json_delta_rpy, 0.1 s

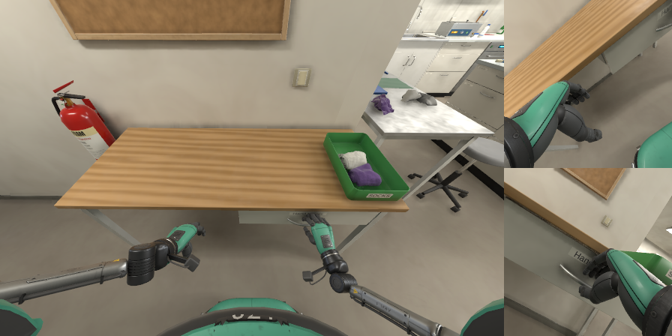R 414 -220 732, 72 17 -68, 68 5 73, 24, tips 15 28 125, 21 66 125, 4 68 126, -13 69 122, -27 69 109. L 310 185 792, 0 -11 -99, -99 15 -2, 72, tips 15 -3 125, 21 -90 126, 4 -91 125, -12 -91 122, -28 -93 108. Base. Head 0 43. Camera 104 0 1383, 70 0 -72, 0 -100 0

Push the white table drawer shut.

{"right": {"position": {"x": -6.7, "y": -0.3, "z": 6.7}, "grip": 0.36, "index": {"index_x": 0.0, "index_y": 1.4, "index_z": 0.0}, "little": {"little_x": -1.0, "little_y": 0.5, "little_z": 0.0}}}
